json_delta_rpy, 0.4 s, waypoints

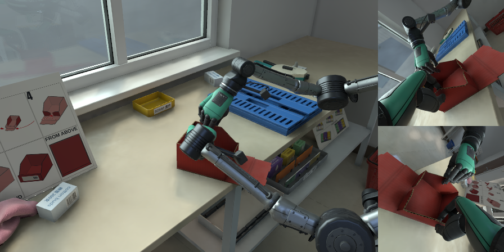R 643 -45 873, 28 -18 -94, 28 96 -9, 0, tips 13 33 124, 17 49 123, 6 45 63, -10 43 56, -22 42 51. L 625 92 873, 27 -28 -92, -4 95 -30, 0, tips 15 -43 121, 17 -54 124, 7 -45 63, -10 -43 56, -22 -41 51. Base. Camera 385 792 1410, 32 -80 -51, -93 -37 0

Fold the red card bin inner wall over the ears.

{"right": {"position": {"x": 1.9, "y": 0.7, "z": 0.0}, "rotation": {"roll": 0.0, "pitch": 0.1, "yaw": 0.0}, "grip": 0.16, "thumb": {"thumb_x": 1.3, "thumb_y": -8.4, "thumb_z": 0.0}, "index": {"index_x": -2.0, "index_y": 18.1, "index_z": 1.1}, "middle": {"middle_x": 0.0, "middle_y": -1.1, "middle_z": 6.4}, "ring": {"ring_x": 0.0, "ring_y": -2.3, "ring_z": 5.9}, "little": {"little_x": 0.5, "little_y": -1.7, "little_z": 4.7}}, "left": {"position": {"x": 0.2, "y": -0.3, "z": -5.3}, "rotation": {"roll": 0.2, "pitch": 0.5, "yaw": -0.1}, "thumb": {"thumb_x": 9.0, "thumb_y": -20.0, "thumb_z": -9.0}, "index": {"index_x": 3.9, "index_y": 23.3, "index_z": -12.8}, "middle": {"middle_x": -0.1, "middle_y": 0.1, "middle_z": 0.5}, "ring": {"ring_x": -0.1, "ring_y": -0.2, "ring_z": -0.1}, "little": {"little_x": 0.8, "little_y": 0.2, "little_z": 0.8}}, "base": {"forward": 0.4, "left": 0.0, "turn_left": 0.0}}
